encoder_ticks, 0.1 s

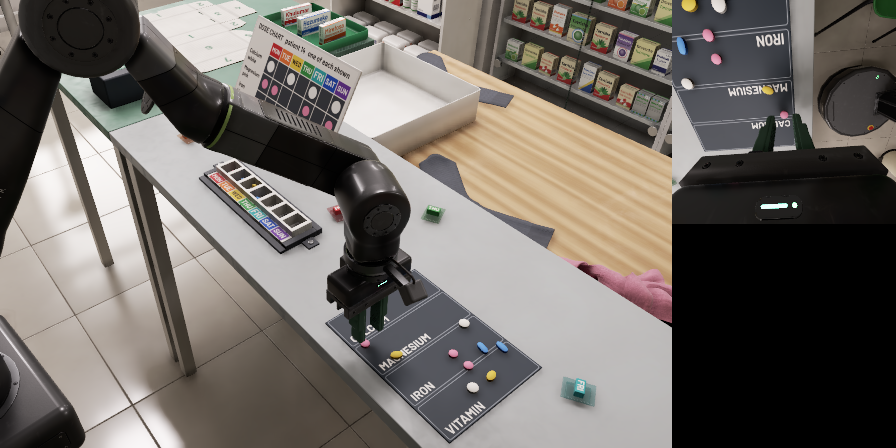R joints 29 49 75 0 56 67, 525 -329 48, 0 0 -100, -99 10 0, 24. Torso joints 461. Base. Camera 80 -722 729, 54 55 -64, 71 -70 -1
2376,2604,2896,2050,2690,2811,24,461,0,0,2048

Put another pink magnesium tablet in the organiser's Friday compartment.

2373,2609,2901,2050,2680,2813,24,461,0,0,2048
